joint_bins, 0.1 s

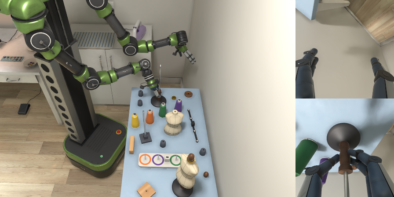R joints -55 21 70 -45 -86 -60, 494 198 855, 34 24 -91, -57 82 1, 15, tips 0 -18 144, 12 15 146, -12 13 145. L joints 32 20 84 -34 -97 -58, 545 576 917, 40 24 -88, -83 51 -24, 126, tips 0 75 145, 12 -74 147, -12 -74 147. Torso joints 683. Base. Camera 911 -793 1977, -31 60 -74, 89 45 0

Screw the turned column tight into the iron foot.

128 141 106 137 117 155 1 128 128 128 128 128 128 128 128 128 128 128 128 128 128 128 255 128 128 128 128 128 128 128 128 128 128 128 128 128
